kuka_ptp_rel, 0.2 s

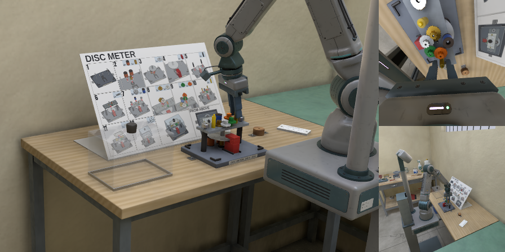R joints -52 21 -33 127 2 42 -56, 403 109 125, -5 -20 -98, 97 -26 0, 21. Torso joints 557. Base. Camera -815 1323 631, 73 -61 -31, -63 -78 5

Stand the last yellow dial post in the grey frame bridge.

GRIP(24.0)
